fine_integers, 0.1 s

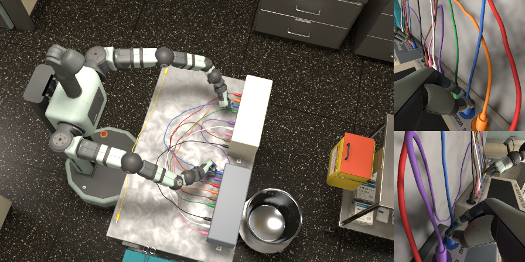R 701 -75 51, 71 3 -70, -4 100 0, 0, tips 16 32 105, 14 48 105, 6 37 56, -8 36 49. L 700 296 51, 69 21 -70, -4 97 25, 0, tips 17 -30 106, 15 -45 106, 5 -38 55, -8 -35 50. Base. Camera 720 -693 2026, -7 37 -92, 97 25 2
70104,-7505,5129,-443,23518,166,0,1634,3170,10454,1402,4792,10548,556,3678,5559,-833,3562,4895,69951,29560,5079,778,23610,3224,0,1659,-2961,10590,1530,-4470,10607,546,-3756,5497,-808,-3478,4959,0,0,0

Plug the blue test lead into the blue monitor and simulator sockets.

70677,-7674,5115,-308,23350,79,0,1295,3826,10262,1478,4104,10318,552,3675,5543,-831,3566,4885,70629,29705,5052,710,23371,3272,0,1393,-4083,10297,1503,-3614,10315,546,-3708,5544,-811,-3480,5000,36,2,-7
